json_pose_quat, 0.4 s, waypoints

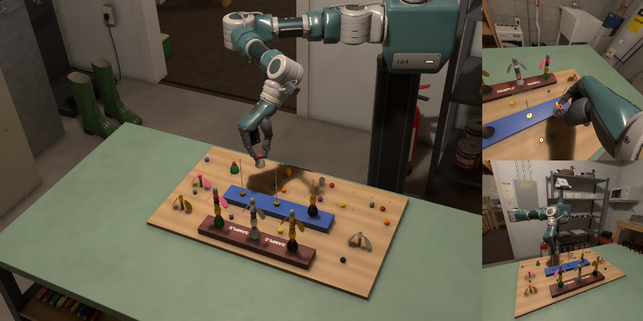R 508 -411 152, 32 15 -94, 42 -91 0, 0, tips 14 36 124, 16 57 125, 7 44 64, -10 41 57, -21 41 52. Base. Camera 1659 -248 1054, -77 -14 -62, -13 99 -6
{"arm": {"position": [0.508, -0.411, 0.152], "rotation": [0.037, -0.961, -0.210, -0.176], "gripper": 0.000, "thumb": [0.014, 0.036, 0.124], "index": [0.016, 0.057, 0.125], "middle": [0.007, 0.044, 0.064], "ring": [-0.010, 0.041, 0.057], "little": [-0.021, 0.041, 0.052]}, "base": [0.000, 0.000, 0.000]}

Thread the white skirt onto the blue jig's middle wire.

{"arm": {"position": [0.554, -0.378, 0.199], "rotation": [0.039, -0.960, -0.210, -0.179], "thumb": [0.017, 0.049, 0.119], "index": [0.018, 0.043, 0.120], "middle": [0.007, 0.045, 0.063], "ring": [-0.010, 0.042, 0.056], "little": [-0.021, 0.041, 0.051]}}
